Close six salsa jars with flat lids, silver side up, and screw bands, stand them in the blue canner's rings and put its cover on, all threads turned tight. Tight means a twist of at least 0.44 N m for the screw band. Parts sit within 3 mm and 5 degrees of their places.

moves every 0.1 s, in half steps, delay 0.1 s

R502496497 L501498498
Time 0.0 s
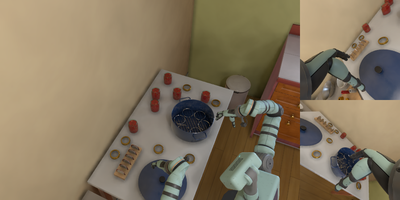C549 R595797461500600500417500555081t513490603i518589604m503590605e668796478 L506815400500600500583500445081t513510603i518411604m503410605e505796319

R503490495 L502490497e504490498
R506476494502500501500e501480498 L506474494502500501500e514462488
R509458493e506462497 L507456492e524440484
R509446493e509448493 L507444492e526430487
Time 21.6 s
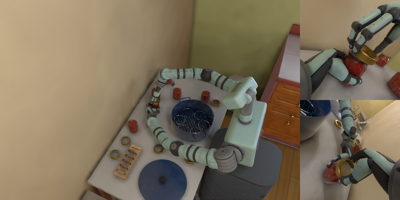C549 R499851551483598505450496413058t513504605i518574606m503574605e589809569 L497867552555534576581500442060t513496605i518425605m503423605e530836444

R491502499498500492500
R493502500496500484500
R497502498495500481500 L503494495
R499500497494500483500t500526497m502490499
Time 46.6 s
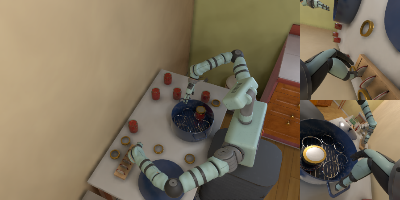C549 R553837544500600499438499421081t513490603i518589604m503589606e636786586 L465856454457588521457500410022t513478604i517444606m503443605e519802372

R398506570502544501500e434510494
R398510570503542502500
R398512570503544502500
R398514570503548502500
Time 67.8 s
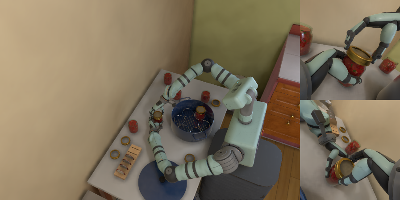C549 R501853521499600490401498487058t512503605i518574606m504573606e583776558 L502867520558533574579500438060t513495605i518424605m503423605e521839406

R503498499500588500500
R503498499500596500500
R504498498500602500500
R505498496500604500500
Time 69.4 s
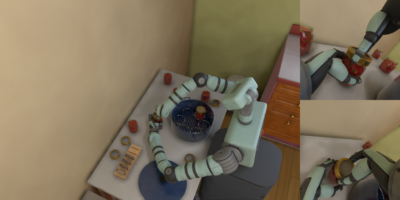C549 R501854520490599502495497600059t513503605i518575606m503573606e567775524 L502867520558532575579500439059t512495604i518424605m503422605e520839406

R503498502500492500500t500498500i500501500m500501500
R502498501500486500500t500498500i500502500m500502500
R502498501499474502500t499498500m500503500
R503498502499452502500t499493500i500507500m500510500
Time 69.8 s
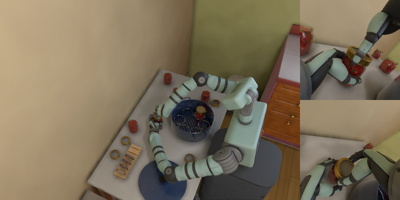C549 R501854520490599501486497599064t513500605i518577606m503576606e568774527 L502867520558532575579500439059t512495604i518424605m503422605e520839406

R503496502502420501500i500509499m500511499e527480565
R503496502503398502500m500508499
R503496502503392502500
R503498502503390502500t500499500
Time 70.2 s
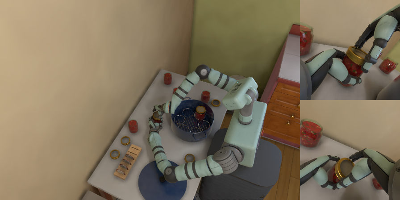C549 R501854520490599497430495572080t512493604i518586605m503586605e576771544 L502867520558532575579500439059t512495604i518424605m503422605e520839406

R503498502504390500500e544526584
R503498502504398500500
R502498501504416500500e516500524
R500496500504432500500
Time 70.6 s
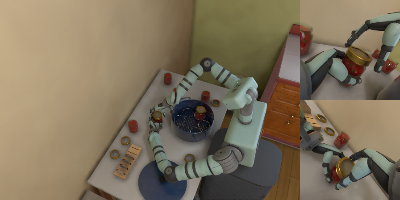C549 R502854520494600494400494502081t512493604i518586605m503587605e583774557 L502867520558533575579500439059t512495604i518424605m503422605e520839406

R498494499503438502500e507540527
R499496497504430500500e517606559
R502498501505420499500
R501498505505412499500
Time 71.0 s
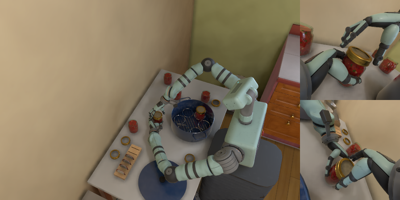C549 R501854520497600496412496452081t512493604i518586605m503587605e585790565 L502867520558532575579500439059t512495604i518424605m503422605e520839406

R503498499508400498500
R506498494507408500500
R504498493502448501500
hold
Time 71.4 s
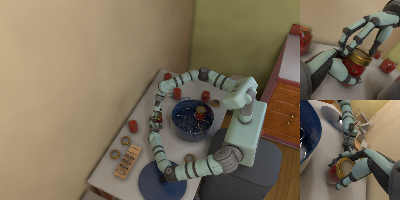C549 R501854520500600499456499410081t512493604i518586605m503587605e580802560 L502867521558533575579500439059t512495604i518424605m503422605e520839406

hold
R504496500
R503496499502502501500t500505500i500497500m500495500
R501498498503506499500t500511500i500491500m500490500
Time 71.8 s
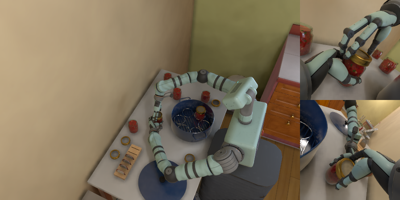C549 R502853520500600499462499408081t512493604i518586605m503587605e579803559 L502867520558533575579500439059t512495604i518424605m503422605e520839406

R501498498501512498500t500512500i500491500m500488500
R503496499500524500500t500511500i500493499m500488500
R503496499500542500500t500499500i500492499m500495500
R503496499500568500500t501504500i500501500m500499500e522452522
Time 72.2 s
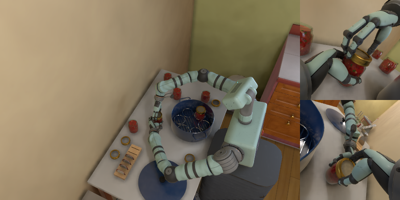C549 R501854520500600500449500414060t512502604i518576606m503575605e581800562 L502867520558533575579500439059t512495604i518424605m503422605e520839406

R503496499502586501500t502516500i500496501m500497500
R503496499499592502500t503526498i499490500m500494499
R502496497499590502500t503527497i499485500m500491499e484388449
R499496497500586500500i499484500m500490499
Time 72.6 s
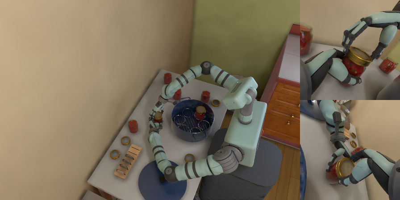C549 R501854520500600500408500461058t512505605i518576606m503575605e583779559 L502867520558533574579500438059t512495604i518424605m503422605e520839406

R499496497500584500500t503526497
R501496498500588500500i499484499
R500496500500594500500
R500496500502596501500
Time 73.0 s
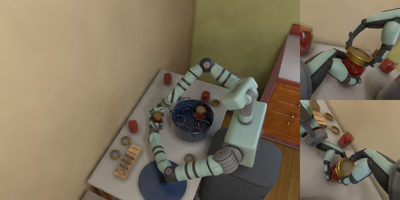C549 R501854520500600499401500516058t512505605i518576606m503575605e579770549 L502867520558532575579500438059t512495604i518424605m503422605e520839406

R500496500502596501500e460496409
R501496498500596500500
R501496498501592498500
R501496498503560499500
